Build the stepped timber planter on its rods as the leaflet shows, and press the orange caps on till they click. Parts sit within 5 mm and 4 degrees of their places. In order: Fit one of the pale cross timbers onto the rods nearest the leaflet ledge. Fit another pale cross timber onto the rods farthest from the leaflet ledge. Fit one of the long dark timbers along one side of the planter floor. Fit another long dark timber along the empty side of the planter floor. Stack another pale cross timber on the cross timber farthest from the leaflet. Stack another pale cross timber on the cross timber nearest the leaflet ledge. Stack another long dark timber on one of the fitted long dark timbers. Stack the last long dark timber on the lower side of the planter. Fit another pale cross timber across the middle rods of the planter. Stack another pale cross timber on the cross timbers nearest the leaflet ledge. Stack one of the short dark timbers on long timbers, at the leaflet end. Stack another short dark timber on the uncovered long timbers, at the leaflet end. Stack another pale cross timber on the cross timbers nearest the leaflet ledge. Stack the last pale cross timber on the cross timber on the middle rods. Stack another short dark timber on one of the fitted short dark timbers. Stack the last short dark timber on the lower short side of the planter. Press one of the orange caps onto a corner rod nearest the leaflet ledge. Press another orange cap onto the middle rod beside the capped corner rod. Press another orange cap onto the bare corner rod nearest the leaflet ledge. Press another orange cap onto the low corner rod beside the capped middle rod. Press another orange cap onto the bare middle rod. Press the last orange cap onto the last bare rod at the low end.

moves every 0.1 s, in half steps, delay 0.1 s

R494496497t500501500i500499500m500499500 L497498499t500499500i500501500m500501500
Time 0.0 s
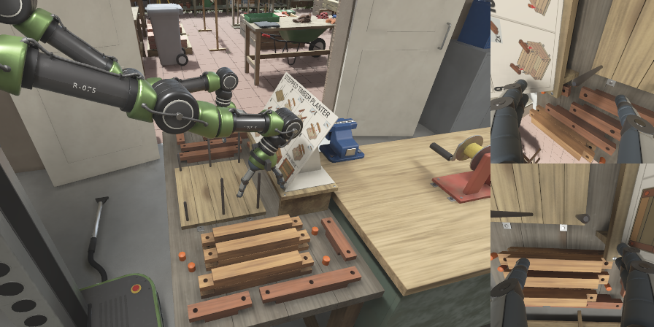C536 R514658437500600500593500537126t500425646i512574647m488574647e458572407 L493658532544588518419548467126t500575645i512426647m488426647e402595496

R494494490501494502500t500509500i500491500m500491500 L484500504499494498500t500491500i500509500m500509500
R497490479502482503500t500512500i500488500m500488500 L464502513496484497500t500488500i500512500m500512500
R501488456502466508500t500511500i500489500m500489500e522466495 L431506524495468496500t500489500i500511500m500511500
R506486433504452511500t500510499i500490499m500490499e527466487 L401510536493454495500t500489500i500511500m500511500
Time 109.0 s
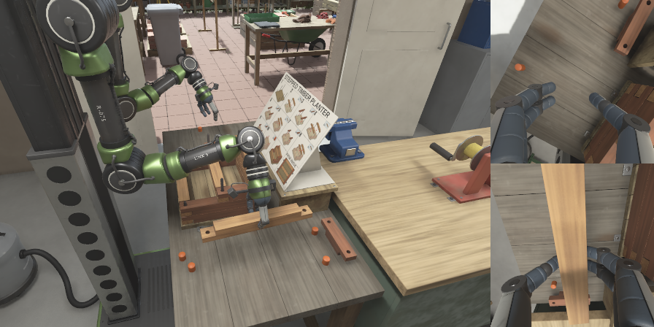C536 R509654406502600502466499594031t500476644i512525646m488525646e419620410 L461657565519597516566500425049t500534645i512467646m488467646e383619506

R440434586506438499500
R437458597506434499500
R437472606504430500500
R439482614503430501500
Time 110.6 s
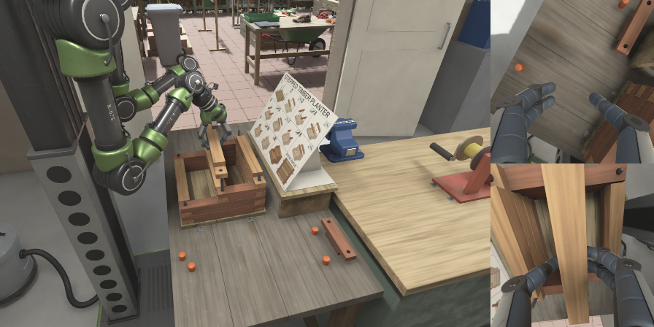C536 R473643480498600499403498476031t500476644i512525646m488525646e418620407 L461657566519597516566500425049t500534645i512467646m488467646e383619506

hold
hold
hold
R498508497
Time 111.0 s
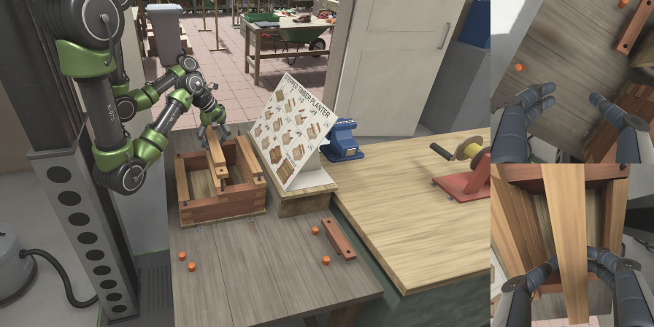C536 R473644481498600500403498475031t500476644i512525646m488525646e418620407 L461657565519597516566500425049t500534645i512467646m488467646e383619506

R498520497499500503500
R498528497
R498530497
R498538497
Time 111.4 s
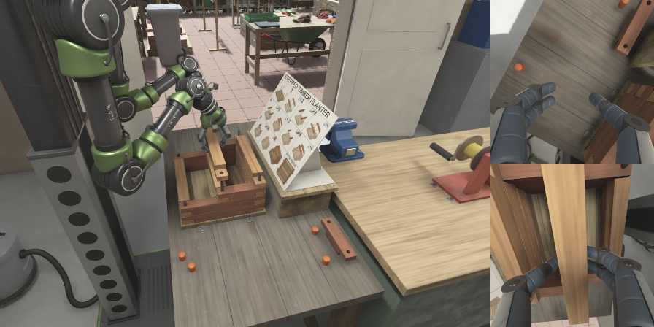C536 R473646481496600500403496475031t500476644i512525646m488525646e418620406 L461657565519597516566500425049t500534645i512467646m488467646e383619506

R498544497
R496546497
R495542498
R495536498
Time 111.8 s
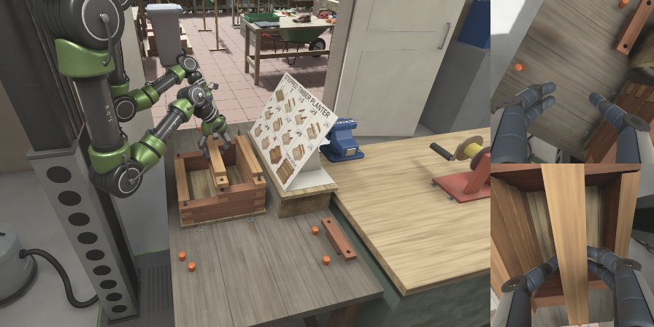C536 R473654480496600499403496475031t500476644i512525646m488525646e416620404 L461657565519597516566500425049t500534645i512467646m488467646e383619506

R495526498
R496516497
hold
hold
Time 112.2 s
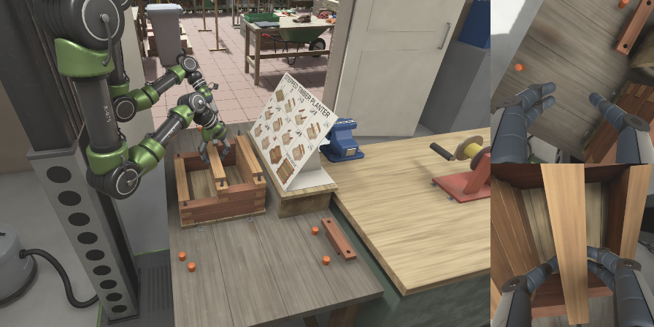C536 R472660480496600499403496475031t500476644i512525646m488525646e416620402 L461657565519597516566500425049t500534645i512467646m488467646e383619506

hold
Rt500516495i500485496m500485496
R496498497t500501500i500500501m500500501
R496496497t500499500i500501500m500501500
R496490497t500498500i500503500m500503500
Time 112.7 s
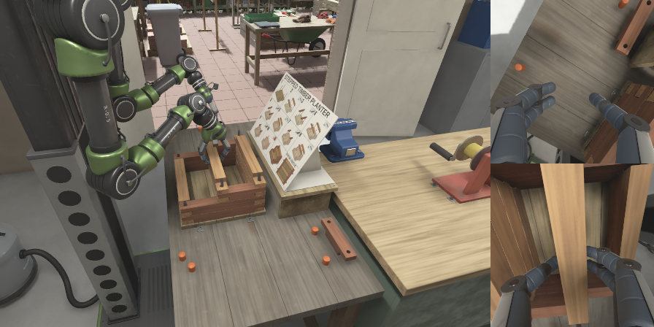C536 R472660480496600500403496475035t500474645i512526647m488526647e416620402 L461657565519597516566500425049t500534645i512467646m488467646e383619506

R499476498t500498499i500504499m500504499
R501456497t500493500i500508500m500508500
R512428489502502499500t500482501i500516500m500516500
R527410474504506500500t500484501
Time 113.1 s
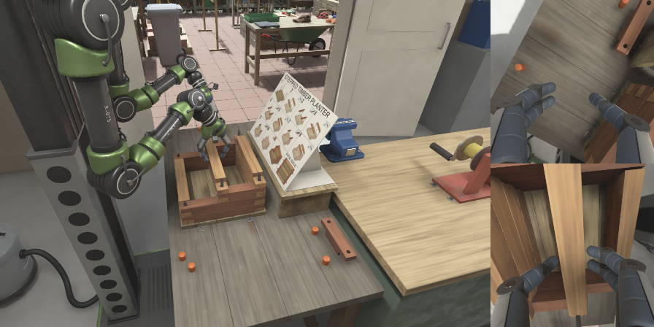C536 R473653480496600500403496475052t500465645i512534647m488534647e416620403 L461657565519597516566500425049t500534645i512467646m488467646e383619506

R553416452510512501500i500510500
R577438432515516503500
R595470415517520502500m500502500
R604496408519522501500
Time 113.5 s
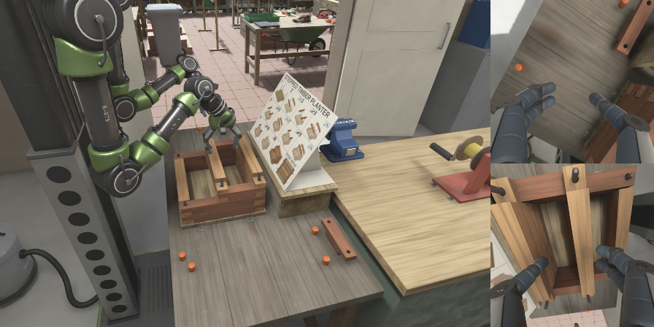C536 R485641470495600508401496484071t500455645i512544647m488543647e415620405 L461657565519597516566500425049t500534645i512467646m488467646e383619506

R610512405518524499500
R610520405518522499500
R611524407517522497500
R613528410513520495500
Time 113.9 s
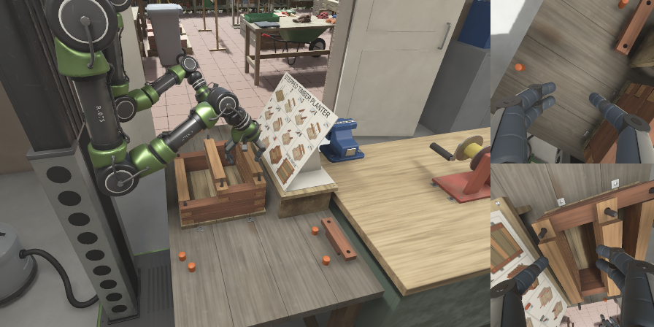C536 R505644454496598521400497497072t500455645i512544647m488544647e416620408 L461657565519597516566500425049t500534645i512467646m488467646e383619506

R612532413510520492500
R614534416507518492500
R614538421504516491500
R616542424500514491500
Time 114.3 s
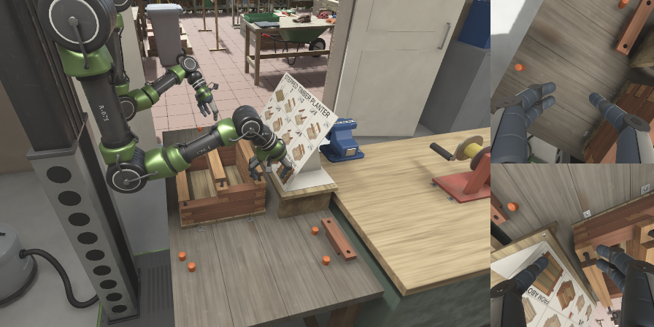C536 R523649441502597526400500507072t500455645i512544647m488544647e422620411 L461657565519597516566500425049t500534645i512467646m488467646e383619506

R616546429494512490500
R616550433491510489500
R617556440486508487500
R618560444481506486500
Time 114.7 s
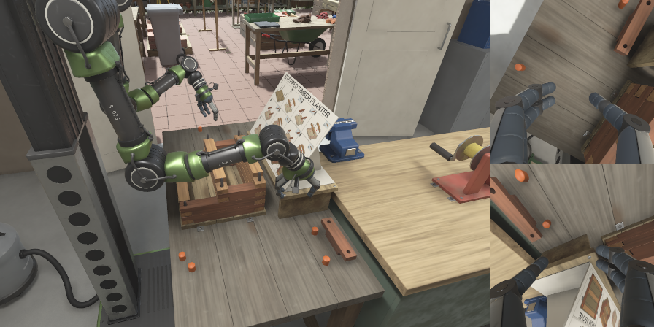C536 R547658426510597522401506514072t500455645i512544647m488544647e439618411 L461657565519597516566500425049t500534645i512467646m488467646e383619506

R616564449476504486500
R614566455473502485500
R608570463471500484500
R595570470472498486500
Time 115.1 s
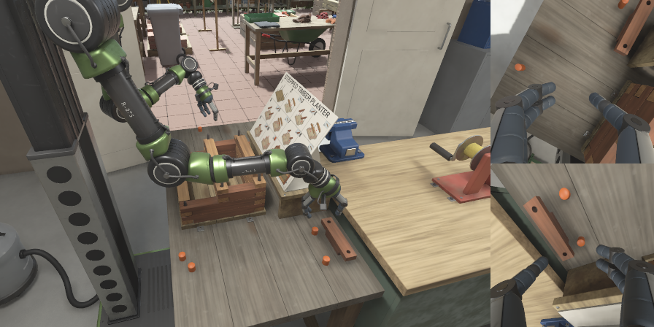C536 R568670417518598507402517515072t500455645i512544647m488544647e455613412 L461657565519597516566500425049t500534645i512467646m488467646e383619506

R565566482478496489500
R539556492486498492500
R515536498
R504516503
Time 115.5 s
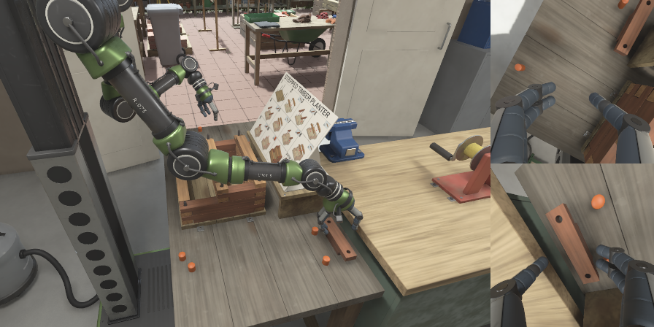C536 R578681414522597498403522512072t500455645i512544647m488544647e464609413 L461657565519597516566500425049t500534645i512467646m488467646e383619506

hold
hold
R498498501
hold
hold
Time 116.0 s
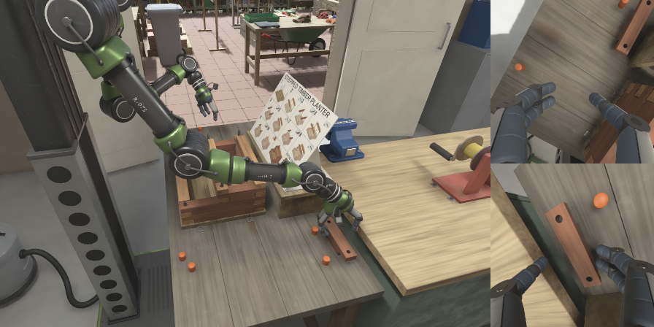C536 R578681414523597497403523511072t500455645i512544647m488544647e464609413 L461657565519597516566500425049t500534645i512467646m488467646e383619506

R501512502t500505501i500495500m500495500
R502528503501498502500
R500542504t500505500i500495500m500495500
R499548503t500505500i500495500m500495500
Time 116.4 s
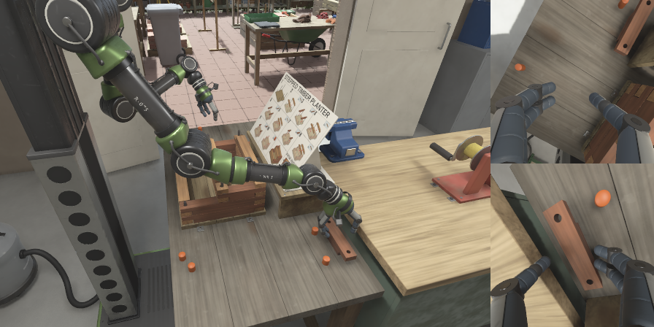C536 R578685415522597498403522511063t500459646i512540647m488539647e467608413 L461657565519597516566500425049t500534645i512467646m488467646e383619506

R498544501t500505500i500495500m500495500
R498534501t500505500i500495500m500495500
R497520499t500505500i500495500m500495500
Rt500505500i500495500m500495500
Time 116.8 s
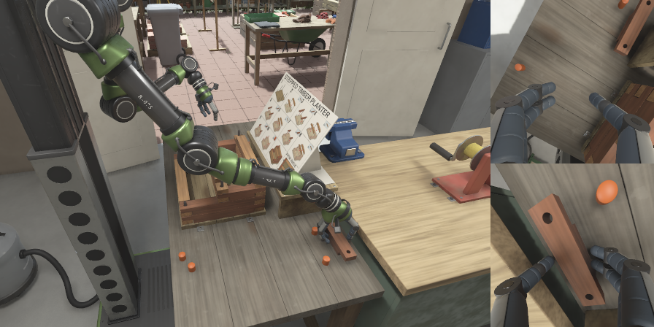C536 R578693415522598498403522511052t500465646i512534647m488534647e470605413 L461657565519597516566500425049t500534645i512467646m488467646e383619506

Rt500505500i500494500m500495500
Rt500506500i500494500m500494500
Rt500506500i500494500m500494500
Rt500500499i500494500m500499500
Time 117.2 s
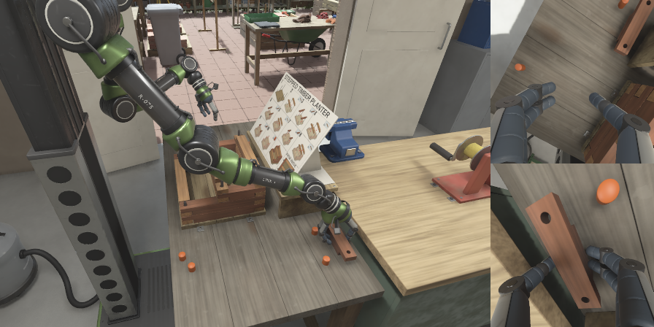C536 R578693415522598498403522511041t500471646i512527647m488530647e471605413 L461657565519597516566500425049t500534645i512467646m488467646e383619506

Ri500494499
Ri500494500
Ri500499499m500499499
Rt500514497i500491497m500489497
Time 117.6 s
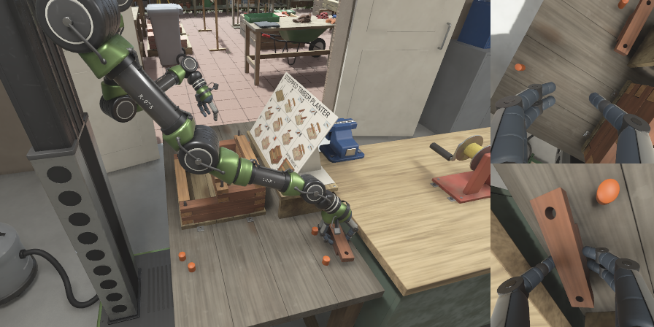C536 R578693415522598498403522511040t500469645i512523647m488529647e471605413 L461657565519597516566500425049t500534645i512467646m488467646e383619506

Rt500527491i500482494m500479494
Rt500535485i500474490m500473491
R496496500t500532486i500474489
Ri500472488m500473490
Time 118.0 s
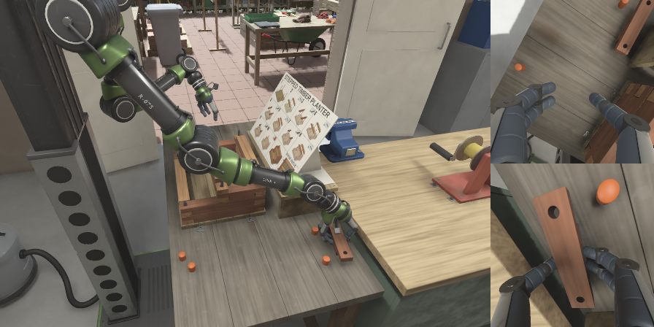C536 R578693415522598498403522511033t500474644i512523646m488526646e471605413 L461657565519597516566500425049t500534645i512467646m488467646e383619506

hold
R498498501
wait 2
R497472499 L518494499495500503500t500506500i500494500m500494500
R497444499 L541486500490500506500
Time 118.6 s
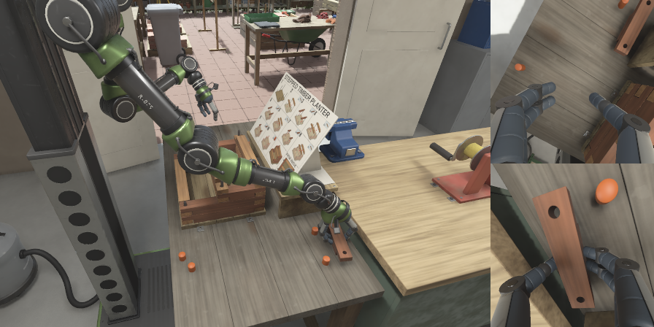C536 R578693415522598498403522511033t500474644i512522646m488526646e470605413 L461657565519597516566500425049t500534645i512467646m488467646e383619506

R497410499498502501500 L573478500482500512500
R496388500499506503500 L597470501475500516500
R492376502498520508500 L617466501469498519500
R486382503495534516500 L626462501465498519500i500499500
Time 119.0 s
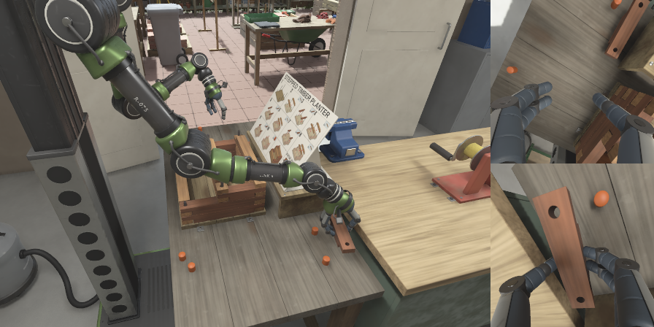C536 R578677415521598497403521513033t500474644i512522646m488526646e464609413 L475654565511599504566496425061t500540645i512462646m488462646e398620522

R479412503495550523500 L631462501465498519500
R476446502495560528500 L631462501465500519500
R473474501497566531500 L628462500465500519500
R472488499500568532500 L628462500465500519500
